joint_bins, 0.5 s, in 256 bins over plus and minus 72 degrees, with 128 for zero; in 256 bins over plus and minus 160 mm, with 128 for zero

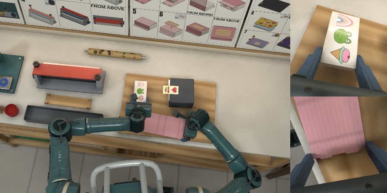R joints 34 44 -40 111 -118 97 -35, 419 -210 28, 4 16 -99, 99 -17 1, 95. L joints 71 16 -96 97 -156 78 90, 543 2 52, 72 -2 -69, -2 -100 0, 58. Torso joints 391. Base. Camera 46 -39 1496, 34 1 -94, 4 -100 0

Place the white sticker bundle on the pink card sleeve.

118 126 128 147 116 132 175 211 132 149 122 152 129 103 109 115 129 128 128 128
